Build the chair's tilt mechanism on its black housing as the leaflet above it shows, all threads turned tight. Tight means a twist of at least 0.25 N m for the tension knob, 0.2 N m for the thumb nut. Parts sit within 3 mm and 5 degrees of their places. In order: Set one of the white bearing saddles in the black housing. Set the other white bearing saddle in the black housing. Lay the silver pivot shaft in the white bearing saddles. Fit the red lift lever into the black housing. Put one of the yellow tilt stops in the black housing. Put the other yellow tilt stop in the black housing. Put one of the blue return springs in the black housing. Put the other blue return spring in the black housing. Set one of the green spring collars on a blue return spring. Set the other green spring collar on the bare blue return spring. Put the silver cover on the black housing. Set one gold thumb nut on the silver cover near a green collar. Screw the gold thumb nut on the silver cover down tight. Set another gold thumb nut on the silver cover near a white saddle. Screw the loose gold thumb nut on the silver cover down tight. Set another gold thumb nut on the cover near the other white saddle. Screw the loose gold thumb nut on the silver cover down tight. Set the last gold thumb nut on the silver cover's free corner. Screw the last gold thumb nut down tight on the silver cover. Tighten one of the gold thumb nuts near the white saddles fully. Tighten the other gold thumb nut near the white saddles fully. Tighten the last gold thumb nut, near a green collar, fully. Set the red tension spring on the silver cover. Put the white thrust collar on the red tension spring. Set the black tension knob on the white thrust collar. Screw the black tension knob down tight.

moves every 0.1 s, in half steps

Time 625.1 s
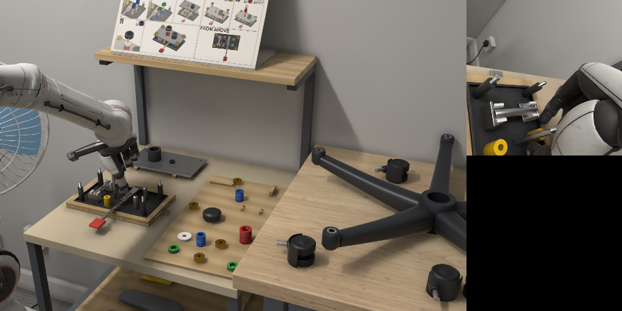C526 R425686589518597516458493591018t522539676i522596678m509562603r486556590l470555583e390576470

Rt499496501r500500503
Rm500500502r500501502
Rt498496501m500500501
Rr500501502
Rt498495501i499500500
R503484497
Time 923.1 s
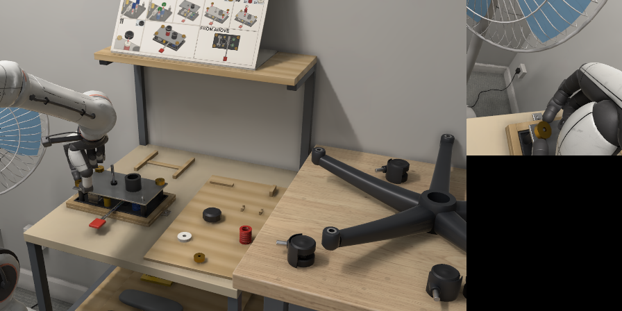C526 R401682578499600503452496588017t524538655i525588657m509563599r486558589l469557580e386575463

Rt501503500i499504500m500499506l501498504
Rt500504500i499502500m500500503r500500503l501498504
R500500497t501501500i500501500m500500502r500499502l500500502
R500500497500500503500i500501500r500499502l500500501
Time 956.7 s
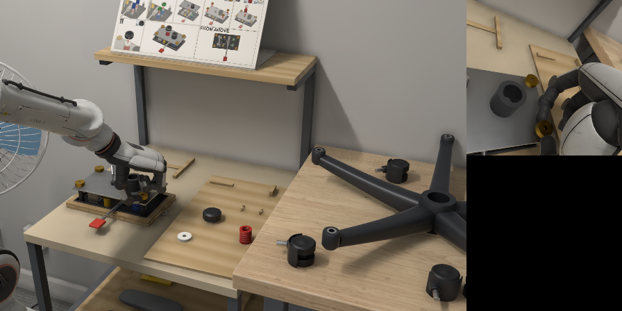C526 R445681559504600502583496556004t515548655i534584657m509563598r486558588l469557579e379576448

Rt509503498i494496498r500500501
Rt509504498i495496497
Rt508505498i497495498
R500498500t504499500i497500500
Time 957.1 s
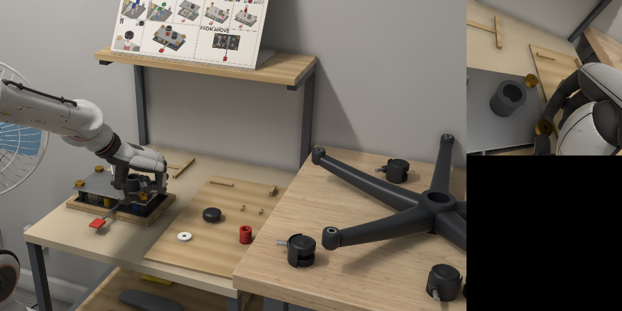C526 R445681558504600502583496556008t524546655i526586657m509563598r486558589l469557579e379576448

Rt502497500i498502500
Rt502495499i499505499
Rt499496499i501504499
Rt493499500i507501500
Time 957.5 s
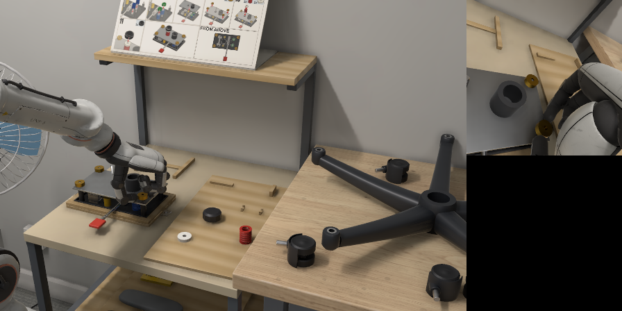C526 R445681559504600502583495556015t526541654i525590657m509563598r486558589l469557579e379576448

Rt486503500i512497500
Rt485506500i514494500
Rt490506500i509494500
Rt498507500i502494499
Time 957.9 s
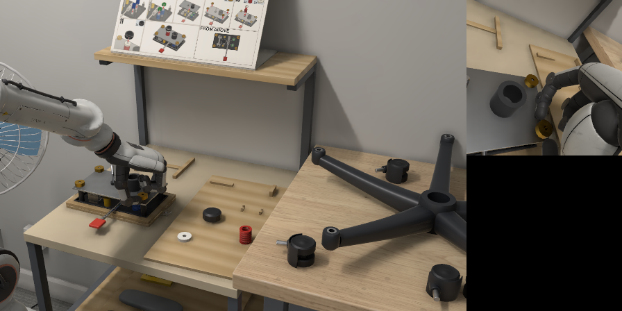C526 R445681559504600502583495556007t509546654i541585657m509563598r486558589l469557579e379576448

Rt503508499i496493498
Rt505508499i495493498
Rt505504499
Rt505503499i496496498
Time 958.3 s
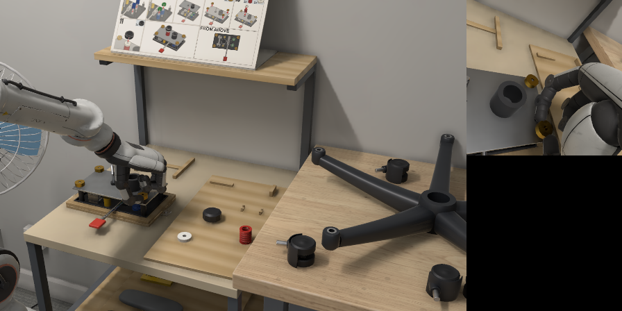C526 R445681559504600502583495556000t511551654i538581657m509563598r486558589l469557579e379576449

Rt507502499i496497498
Rt508502498i495497497
Rt509502498i494497498
Rt509503498i493497498
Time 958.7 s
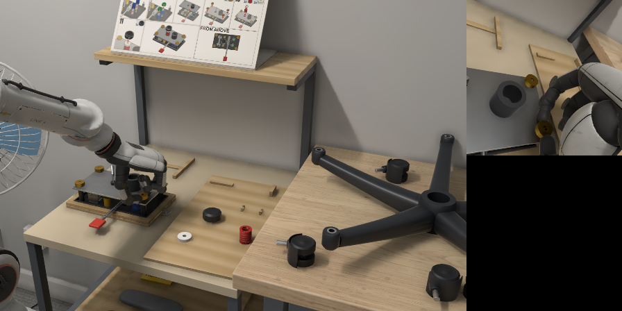C526 R445681559504600502583496556005t516548655i533584657m509563598r486558589l469557579e379576448

Rt509504498i493496498
Rt509505498
hold
Rt503499499i499501499
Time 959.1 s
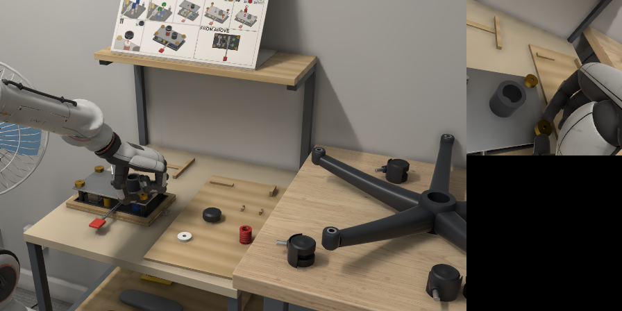C526 R445681559504600502583495556008t524545655i525586657m509563598r486558589l469557579e379576448

Rt502496499i499505499
Rt501496500
Rt496497500i504503500
Rt488501500i510499500
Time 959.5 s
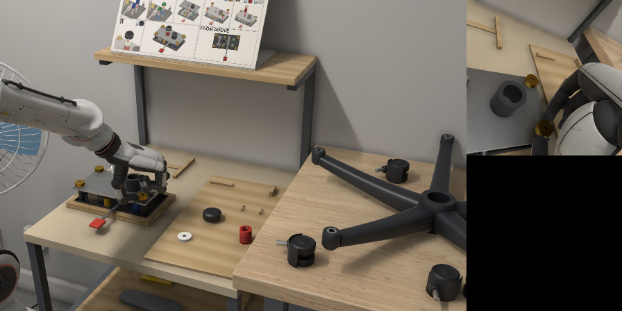C526 R445681559504600502583495556015t525541654i526591657m509563598r486558589l469557579e379576448

Rt485504500i514495500
Rt487506500i512494500
Rt495506500i505494500
Rt501507499i498493499
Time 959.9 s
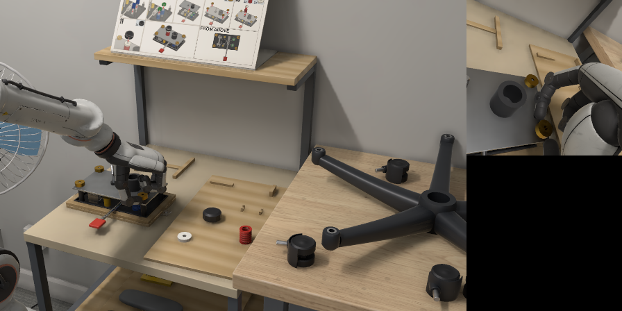C526 R445681559504600502583495556006t509547654i541585657m509563598r486558589l469557579e379576448

Rt505508499i495492498
Rt506506499
Rt505504499i497496498
Rt506503499i496497498
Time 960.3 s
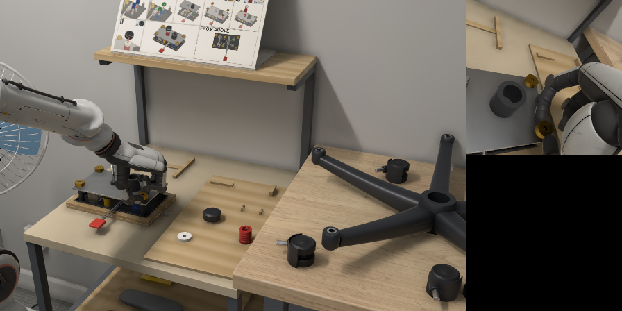C526 R445681559504600502583495556000t512551654i538581657m509563598r486558589l469557579e379576448

Rt507502499i495497498
Rt509502498i494497497
Rt509502498i493497498
Rt509503498i493496498
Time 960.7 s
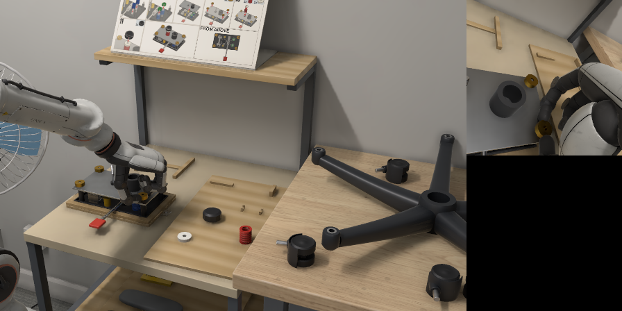C526 R445681559504600502583495556006t517547655i531585657m509563598r486558589l469557579e379576448

Rt509504498i494496498
Rt508505498
Rt505500499i499500499
Rt503497499i500503499
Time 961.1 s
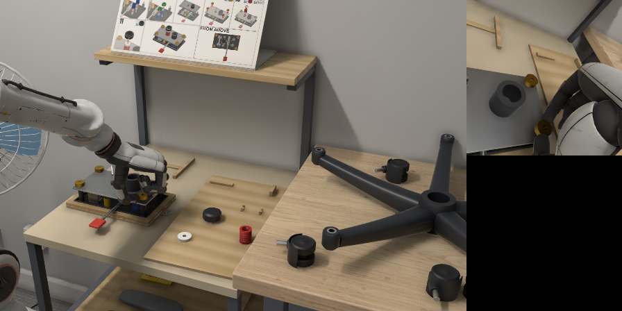C526 R446681558504600502583496556009t525544655i525587657m509563598r486558589l469557579e379576448

Rt502496500i500504500
Rt498497500i502503500
Rt491499500i508501500
Rt485503500i512497500
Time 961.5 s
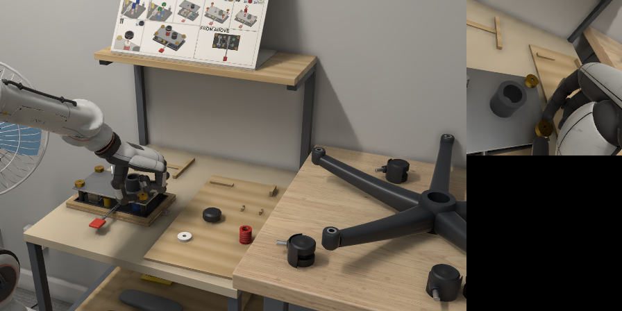C526 R445681559504600502583495556015t523541654i528590657m509563598r486558589l469557579e379576448

Rt485506500i513494500
Rt491507500i507494500
Rt499507500i501494499
Rt504508499i496493498
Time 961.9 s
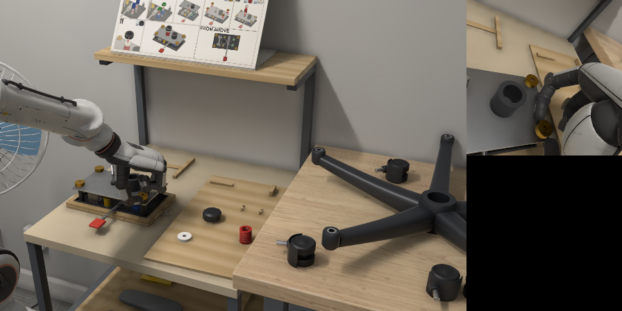C526 R445681559504600502583495556004t508548654i540583657m509563598r486558589l469557579e379576448

Rt506507499i496493498
Rt505504499i496495498
Rt506503499i496496498
Rt507502498i495497497
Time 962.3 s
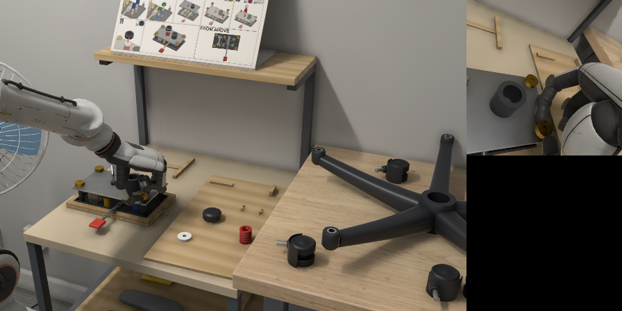C526 R445681559504600502583495556001t511550655i537582657m509563598r486558589l469557579e379576448

Rt508502498i494497497
Rt509502498i494497498
Rt510503498i494496498
Rt510504498i494495498
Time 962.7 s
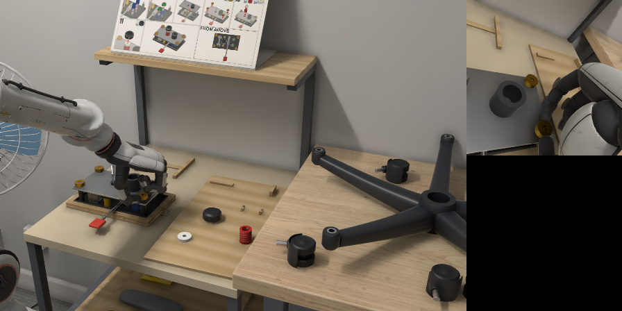C526 R446681559504600502583496556007t518546655i530586658m509563598r486558589l469557579e379576449

Rt509505497
hold
Rt503498499i499502499
Rt502496500i499505499
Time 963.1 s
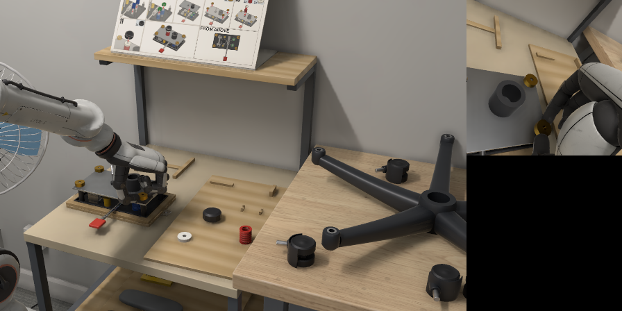C526 R446681558504600502583495556009t525544654i525587657m509563598r486558589l469557579e379576448

Rt500496500i500504499
Rt494498500i505502500
Rt488502500i512498500
Rt485505500i514495500
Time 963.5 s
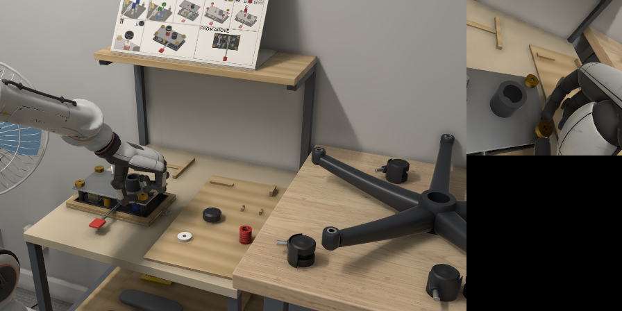C526 R445681559504600502583495556014t519541654i531590657m509563598r486558589l469557579e379576448

Rt489506500i510493500
Rt496506500i503494500
Rt503507499i498493499
Rt505508499i495493498
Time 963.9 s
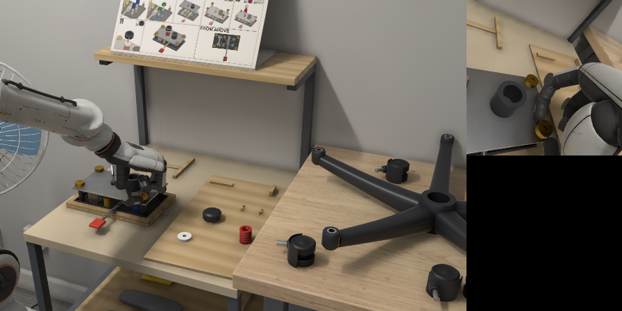C526 R445681559504600502583495556002t510549654i540582657m509563598r486558589l469557579e379576448

Rt505505499
Rt505504499
Rt507503498i496496497
Rt508503498i495496497
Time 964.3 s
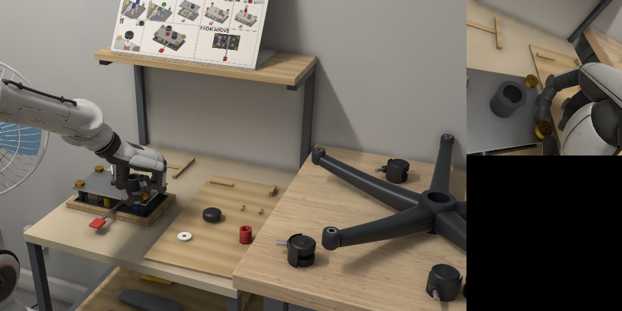C526 R445681559504600502583495556002t512549655i537583658m509563598r486558589l469557579e379576448

Rt509503498i493497497
Rt509503498i493496497
Rt509504498i493496497
Rt508505498
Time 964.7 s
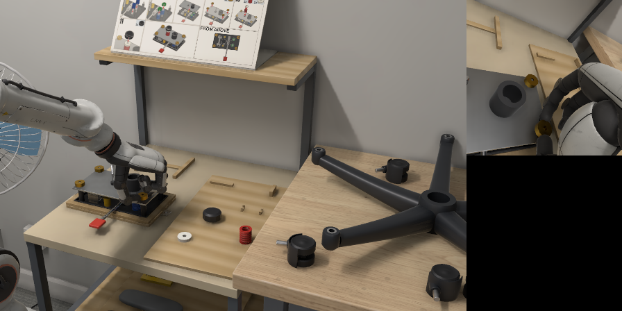C526 R445681559504600502583496556007t521546655i528586657m509563598r486558589l469557579e379576448

Rt507505498i498495498
Rt503499500i498500500
Rt502496500i498504500
Rt501495499i499504499
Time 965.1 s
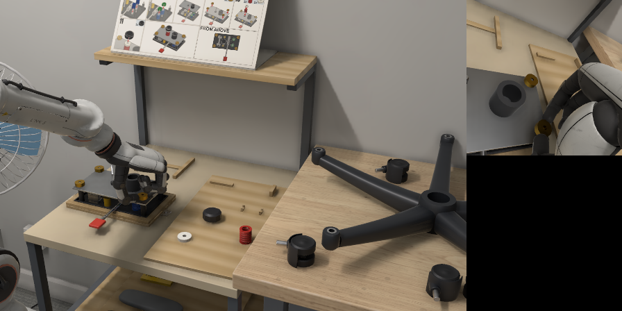C526 R445681559504600503583496556010t525544655i525588658m509563598r486558589l469557579e379576448

Rt497497499i503503499
Rt490500500i509500500
Rt485504500i514496500
Rt486506500i513494500
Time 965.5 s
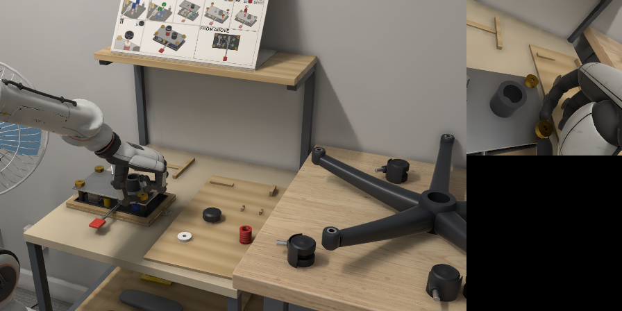C526 R445681559504600502583495556013t516542654i534589657m509563598r486558589l469557579e379576448

Rt493506500i506494500
Rt500507500i499493499
Rt505508499i496492498
Rt506506499i496494498
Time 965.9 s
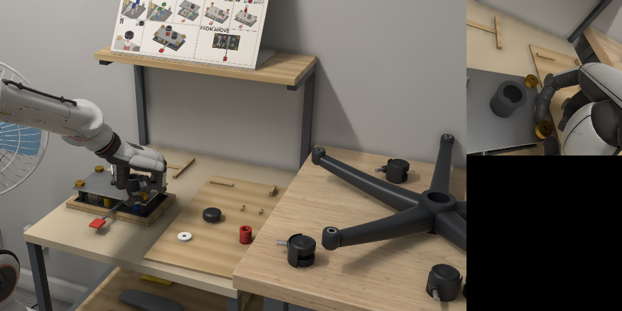C526 R445681559504600502583495556000t510551654i539581657m509563598r486558589l469557579e379576449

Ri496496498
Rt506503499i496497498
Rt507502499i495497498
Rt508502498i494497498
